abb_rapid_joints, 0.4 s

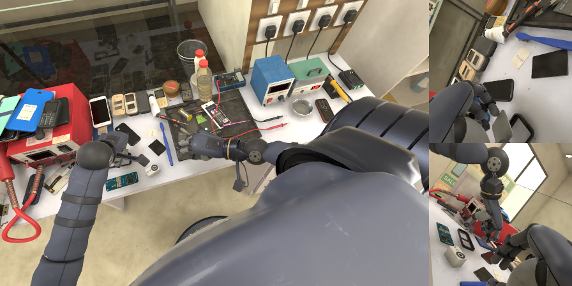R joints -24 45 -25 123 66 -3 -42, 367 -114 86, 47 43 -77, 56 52 64, 18, tips 15 30 124, 24 63 125, 7 63 125, -10 40 66, -22 39 59. L joints 21 14 -43 102 5 -74 4, 510 55 43, 13 26 -96, -80 60 5, 20, tips 16 -22 106, 17 -70 108, 6 -44 68, -10 -41 60, -22 -40 55. Torso joints 729. Base. Head -35 62. Camera 102 -37 661, 38 -27 -89, -58 -82 0
T_ROB_R: MoveAbsJ [-23.7,45.1,-25.1,123.0,66.3,-3.3,-41.9], vmax, fine, tool0;
T_ROB_R: g_MoveTo 18.3;
T_ROB_R: Set_thumb [14.7,30.0,124.1];
T_ROB_R: Set_index [23.5,63.3,125.5];
T_ROB_R: Set_middle [6.6,63.2,125.4];
T_ROB_R: Set_ring [-9.8,40.4,65.8];
T_ROB_R: Set_little [-21.5,39.4,59.3];
T_ROB_L: MoveAbsJ [20.5,14.2,-43.4,101.5,5.3,-74.4,4.2], vmax, fine, tool0;
T_ROB_L: g_MoveTo 20.3;
T_ROB_L: Set_thumb [16.4,-21.5,106.5];
T_ROB_L: Set_index [17.3,-69.9,108.0];
T_ROB_L: Set_middle [6.4,-43.8,68.0];
T_ROB_L: Set_ring [-10.0,-41.4,60.3];
T_ROB_L: Set_little [-21.5,-40.2,54.9];
Set_torso [729.3];
Set_base [0.0,0.0,0.0];
Set_head [-35.3,62.4];

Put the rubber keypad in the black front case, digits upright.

T_ROB_R: MoveAbsJ [-23.6,45.1,-25.2,123.0,66.3,-3.2,-41.9], vmax, fine, tool0;
T_ROB_R: g_MoveTo 18.4;
T_ROB_R: Set_thumb [14.8,30.0,124.2];
T_ROB_R: Set_index [23.7,63.2,125.4];
T_ROB_R: Set_middle [6.5,63.3,125.4];
T_ROB_R: Set_ring [-9.8,40.4,65.6];
T_ROB_R: Set_little [-21.1,39.4,59.2];
T_ROB_L: MoveAbsJ [18.7,9.6,-47.9,97.1,-15.6,-77.5,14.0], vmax, fine, tool0;
T_ROB_L: g_MoveTo 5.3;
T_ROB_L: Set_thumb [15.5,-24.0,105.5];
T_ROB_L: Set_index [17.3,-64.9,106.0];
T_ROB_L: Set_middle [6.4,-43.8,66.5];
T_ROB_L: Set_ring [-10.0,-42.3,58.6];
T_ROB_L: Set_little [-21.5,-40.2,53.9];
Set_base [-0.1,0.0,0.0];
